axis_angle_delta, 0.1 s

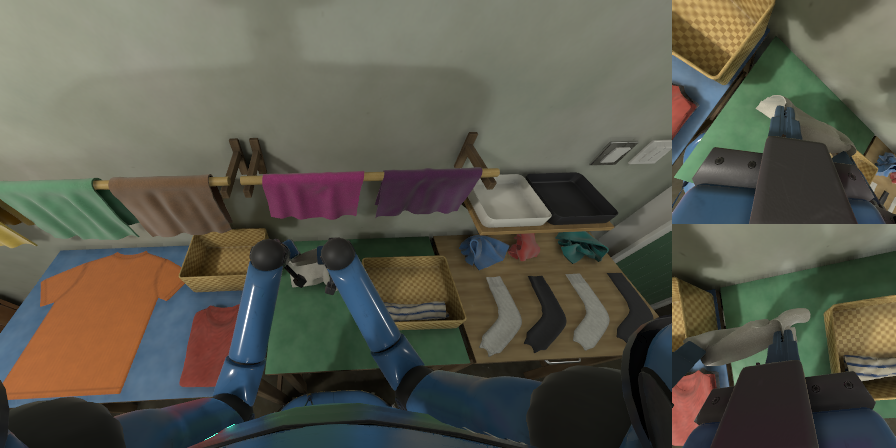R 528 -18 999, 52 3 -85, 1 -100 -3, 2. L 532 124 999, 52 -3 -86, 41 -87 28, 2. Base. Head -3 52. Camera 107 -4 1684, 62 -3 -78, -5 -100 0

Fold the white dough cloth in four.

right position: -1.0 -0.1 -1.8; rotation: -0.14 0.99 0.00 2.6; gripper: 0.0
left position: -1.1 0.1 -1.9; rotation: 0.05 1.00 0.00 3.0; gripper: 0.0
base: 0.0 0.0 0.0
